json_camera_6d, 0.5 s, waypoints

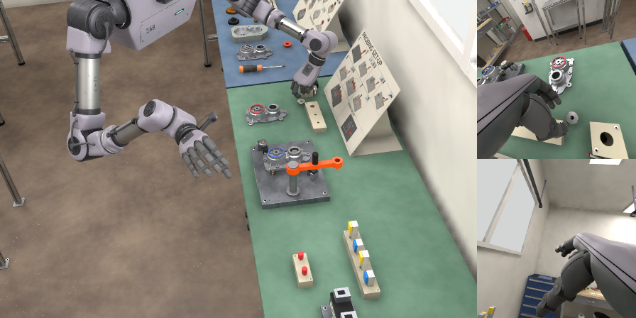R -34 24 1290, 63 74 -24, -12 -21 -97, 96, tips 15 -12 123, 26 105 124, 5 106 125, -16 106 122, -40 102 103. L 251 -269 2174, 12 55 83, 78 -57 26, 37, tips 15 -21 124, 23 -73 126, 5 -73 125, -11 -40 66, -27 -38 59. Base. Camera 1333, -7 -75 -66
{"right": {"position": [-0.034, 0.024, 1.290], "rotation": [0.770, -0.637, 0.040, -0.122, -0.208, -0.971], "gripper": 0.096, "thumb": [0.015, -0.012, 0.123], "index": [0.026, 0.105, 0.124], "middle": [0.005, 0.106, 0.125], "ring": [-0.016, 0.106, 0.122], "little": [-0.040, 0.102, 0.103]}, "left": {"position": [0.251, -0.269, 2.174], "rotation": [-0.616, -0.610, 0.498, 0.778, -0.570, 0.264], "gripper": 0.037, "thumb": [0.015, -0.021, 0.124], "index": [0.023, -0.073, 0.126], "middle": [0.005, -0.073, 0.125], "ring": [-0.011, -0.040, 0.066], "little": [-0.027, -0.038, 0.059]}, "base": [0.000, 0.000, 0.000]}

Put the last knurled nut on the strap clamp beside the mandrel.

{"right": {"position": [-0.034, 0.024, 1.290], "rotation": [0.769, -0.638, 0.040, -0.121, -0.206, -0.971], "gripper": 0.096, "thumb": [0.015, -0.012, 0.123], "index": [0.026, 0.105, 0.124], "middle": [0.005, 0.106, 0.125], "ring": [-0.016, 0.106, 0.122], "little": [-0.040, 0.102, 0.103]}, "left": {"position": [0.258, -0.273, 2.200], "rotation": [-0.364, -0.599, 0.714, 0.929, -0.293, 0.227], "gripper": 0.037, "thumb": [0.015, -0.021, 0.124], "index": [0.023, -0.073, 0.126], "middle": [0.005, -0.073, 0.125], "ring": [-0.011, -0.040, 0.066], "little": [-0.027, -0.038, 0.059]}, "base": [0.000, 0.000, 0.000]}
